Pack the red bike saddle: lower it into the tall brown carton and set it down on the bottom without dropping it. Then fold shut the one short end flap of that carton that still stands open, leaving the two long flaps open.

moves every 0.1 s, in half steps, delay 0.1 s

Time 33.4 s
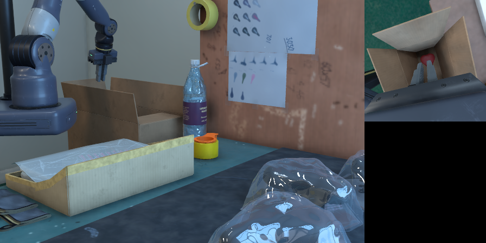C512 R414557731484596524572495569012e397441661

R447476561494500489500
R440472567495500487500
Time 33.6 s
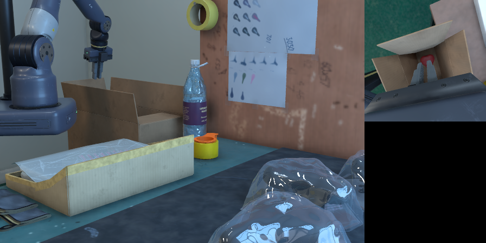C512 R408554737488597521572494569012e394441664

R435476571495502487500
R439492569493502486500
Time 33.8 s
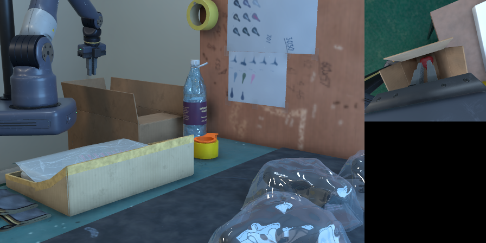C512 R401552745493598519572492569012e390442667

R444510564495500487500
R457536553496500489500
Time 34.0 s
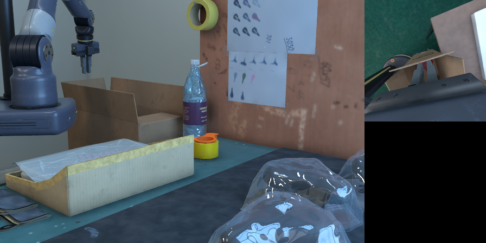C512 R395553752499599516572490569012e386445673

R470554537497500493500
R489564516499500496500
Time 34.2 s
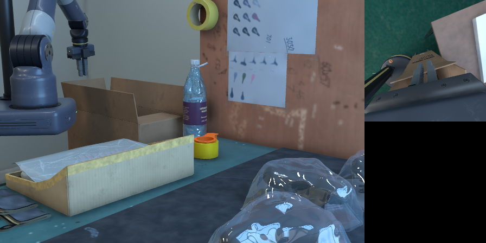C512 R391558757502599515571488569012e385450679

R503564495
R519548477
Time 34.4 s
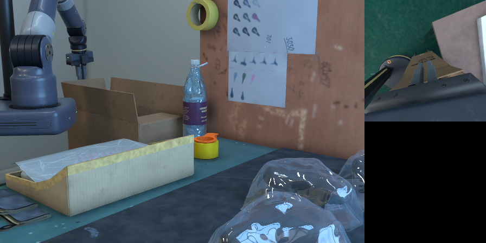C512 R391566757503599515571488569012e385452682

R529528467
R534504462504500503500
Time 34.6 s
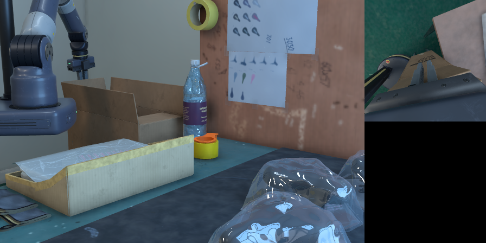C512 R394569753502599515571488569012e386453682

R535486458505500507500
R535482456508498510500
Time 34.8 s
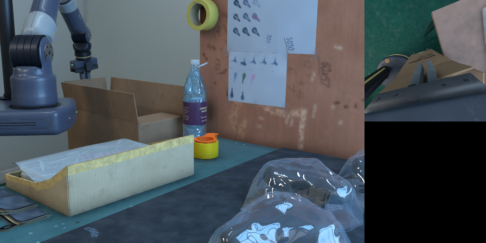C512 R398568749500599517571488569012e389450679

R535488456512498513500
R535498456515498517500
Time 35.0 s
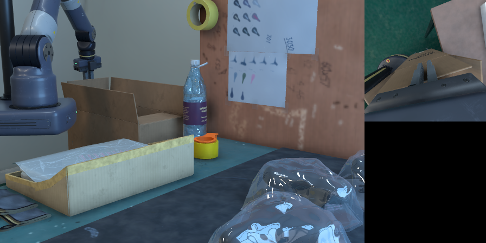C512 R402567745495598521571489569012e392447675

R535504456516498520500
R535512460518498520500
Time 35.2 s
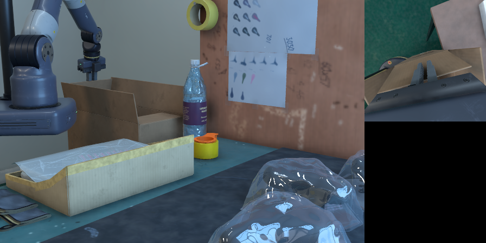C512 R406567740488596527572490569012e396446671

R530518461519496518500
R526524464518496520500
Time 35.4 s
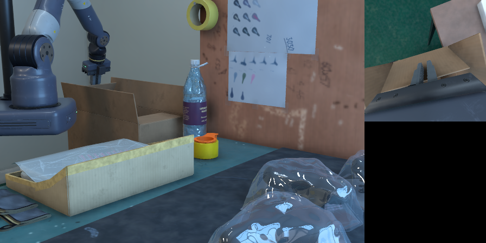C512 R409569736480592533572490569012e400446670

R523528468518496520500
R522534474518498520500
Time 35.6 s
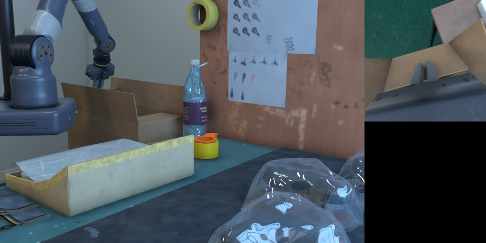C512 R412572733473588539572492569012e406448670

R516534479518498520500
R513532484519498516500
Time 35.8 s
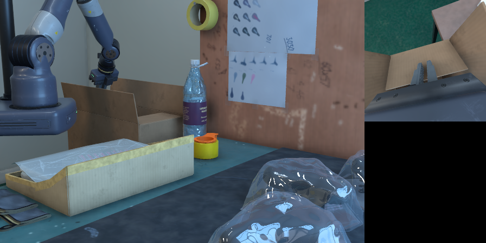C512 R414576731466583544572493569012e412452672

R509528487518498514500
R506526491514498513500
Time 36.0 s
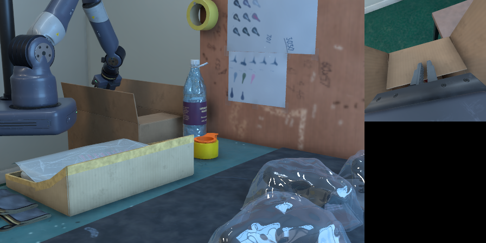C512 R415579729461578549572492569012e417455673

R504524491512498513500
R504520493510498510500
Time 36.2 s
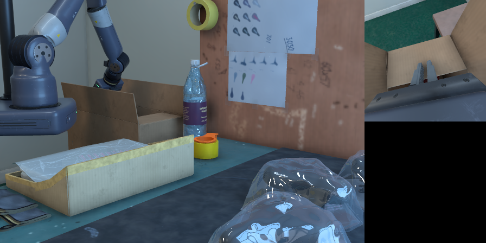C512 R415582729457574552572493569012e422459674

R501514494507500507500
R500506498
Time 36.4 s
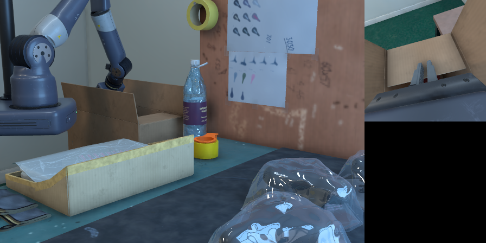C512 R416583728455571554572493569012e424461675

R500506498500500500500
hold
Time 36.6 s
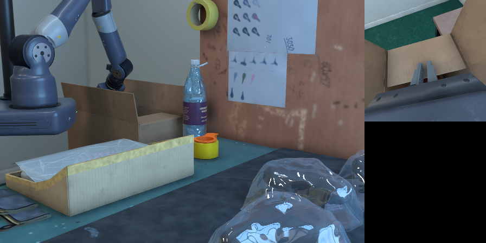C512 R416583728454570555572493569011e425462675

hold
R502490492
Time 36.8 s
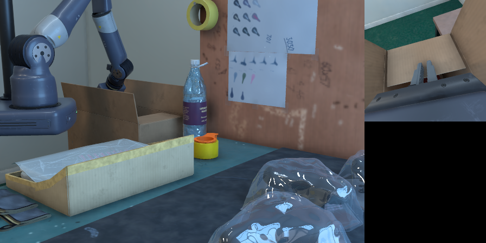C512 R416583728454570555572493569011e425462675

R507470485
R512444480
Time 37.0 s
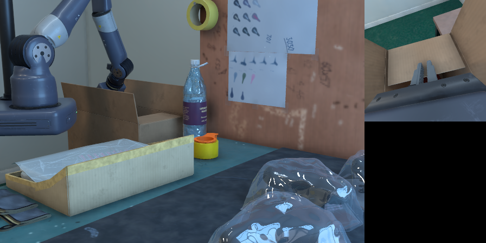C512 R417581727454570555572493569012e424459673

R517428477502500500540
R519418475504498501540
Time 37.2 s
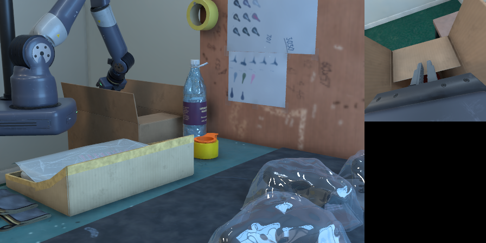C512 R419573725454570555572493569016e422454667

R520414473506498499540
R518410471508498500540
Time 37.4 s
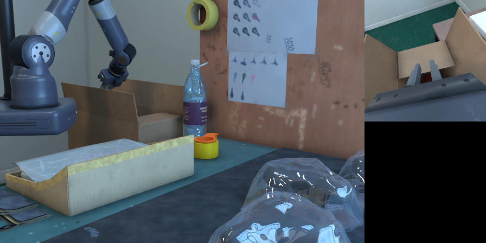C512 R421564722454569556572491569034e419448661

R518410473508500502540
R515420476508500502540
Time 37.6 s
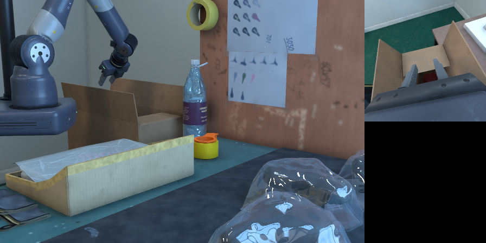C512 R423554719454567558572489569052e415443654

R512434480508498500540
R509448484506498499540
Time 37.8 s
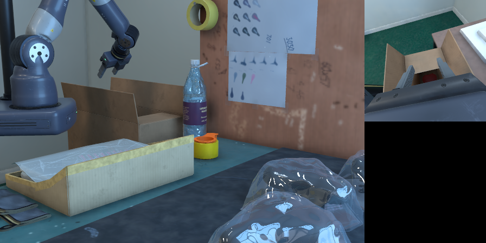C512 R425547717454565560571487569070e412440649

R506464489504500501540
R501482494
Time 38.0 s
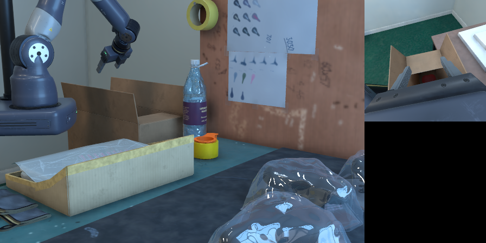C512 R426543716454564561571486569088e410439647

hold
R500498498
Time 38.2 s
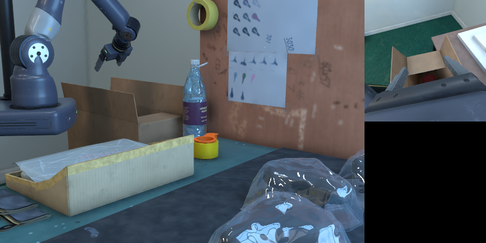C512 R426542716454564561571486569106e410439646

hold
hold
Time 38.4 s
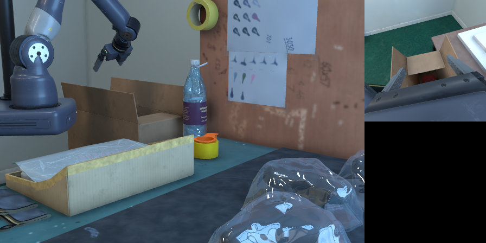C512 R426542716454564561571486569110e410439646

hold
hold
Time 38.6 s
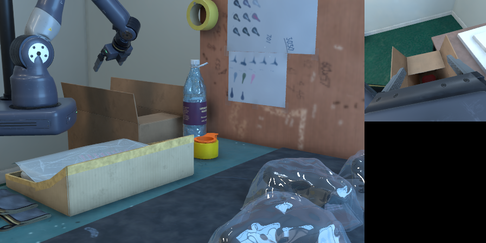C512 R426542716454564561571486569110e410439646

hold
hold
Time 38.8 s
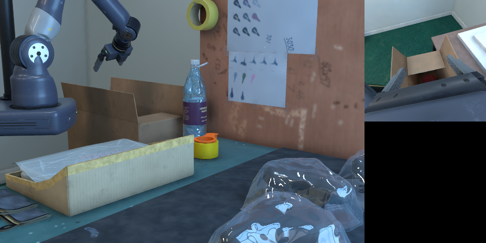C512 R426542716453564561571486569110e410439646

hold
hold
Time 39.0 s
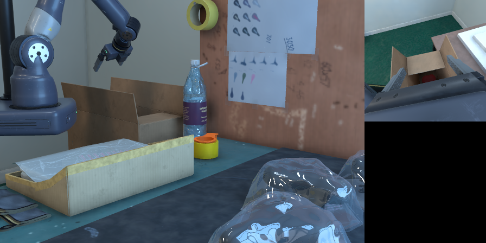C512 R426542716453564561571486569110e410439646

done
